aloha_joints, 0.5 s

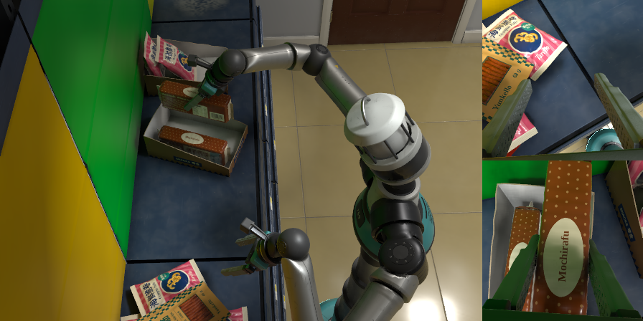R joints 101 65 -78 93 -110 86 45, 520 -377 1370, 54 -19 -82, -34 -94 0, 49. L joints 72 54 -43 134 -106 94 45, 404 120 1353, 58 -27 -77, -42 -91 0, 75. Torso joints 483. Camera 358 757 2643, 2 -58 -81, -100 2 -3
[1.260, 0.934, -0.758, 2.337, -1.857, 1.643, 0.794, 0.94, 1.757, 1.136, -1.370, 1.623, -1.919, 1.509, 0.792, 0.62, 0.483]

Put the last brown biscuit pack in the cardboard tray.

[1.259, 0.935, -0.757, 2.338, -1.857, 1.643, 0.793, 0.94, 1.618, 1.207, -1.406, 1.741, -1.989, 1.376, 0.887, 0.57, 0.483]
